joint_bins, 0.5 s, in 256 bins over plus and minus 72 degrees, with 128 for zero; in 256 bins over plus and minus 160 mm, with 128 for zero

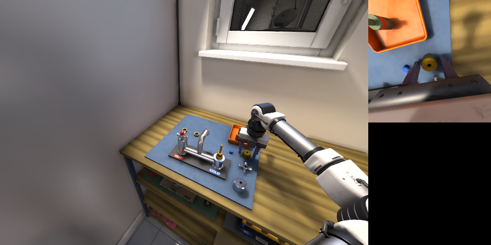R joints 63 94 -85 93 -86 95 -137, 763 -155 34, 0 0 -100, -23 -97 0, 51. Torso joints 498. Base. Camera 255 22 526, 79 20 -58, 25 -97 0

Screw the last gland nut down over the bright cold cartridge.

128 128 128 128 128 128 128 26 128 128 128 128
